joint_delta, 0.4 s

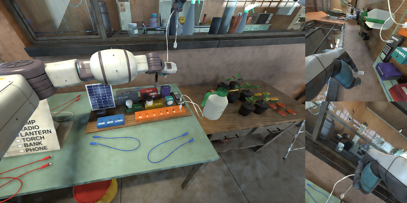R joints 138 23 -80 68 74 -63 29, 967 -6 550, 28 9 -96, 90 33 30, 0, tips 24 49 134, 28 65 136, 9 56 79. L joints 116 35 -91 96 33 -42 5, 932 20 221, 74 23 -63, -38 92 -12, 11, tips 21 -36 153, 23 -80 155, 9 -54 93. Torso joints 396. Base. Camera 233 11 574, 74 10 -66, 14 -99 0

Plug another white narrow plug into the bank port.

R500500500500500500500501t501506497i501495497m500499500 L496507501508488500502500t500500500i500500500m500500500 B500500500
